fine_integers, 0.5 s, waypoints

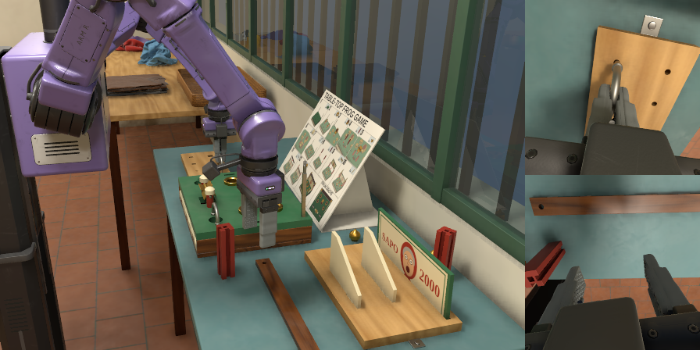R 400 -370 171, 0 0 -100, 20 -98 0, 69. L 438 301 72, 0 0 -100, -100 -3 0, 8. Base. Camera 192 -1231 653, 22 90 -38, 97 -24 0
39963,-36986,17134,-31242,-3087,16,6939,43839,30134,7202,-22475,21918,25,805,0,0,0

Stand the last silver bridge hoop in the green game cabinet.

39926,-37022,17142,-31240,-3087,5,6939,40229,22547,13164,-22495,21941,56,4,-15,-2,3
